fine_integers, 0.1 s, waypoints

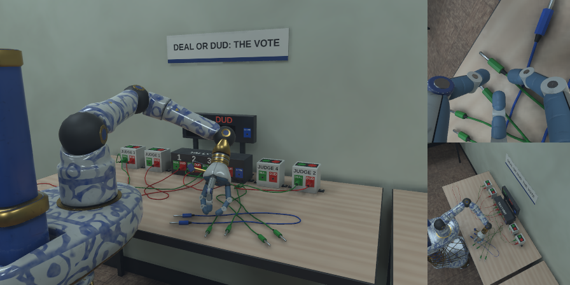R 336 -212 54, -62 -9 -78, 77 11 -63, 26, tips 0 -21 147, 18 11 147, -18 11 147. Base. Camera -575 -671 489, 88 43 -21, 44 -90 -2
33615,-21179,5447,-17091,-19720,7033,2616,0,-2114,14653,1810,1057,14665,-1818,1080,14704,0,0,0

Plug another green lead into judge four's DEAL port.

31317,-21806,3229,-17084,-19733,7038,2664,0,-2086,14664,1832,1119,14647,-1905,1087,14690,-7,6,0
